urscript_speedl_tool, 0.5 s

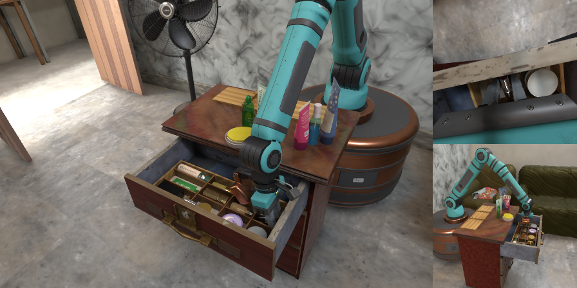R 112 657 515, 17 98 -12, -56 0 -83, 25. Camera 1152, -5 59 80, 100 8 0

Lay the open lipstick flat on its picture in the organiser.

speedl(in_tool([-0.002, 0.000, -0.041, 0.00, 0.00, 0.00]), a=5)
rq_move(208)
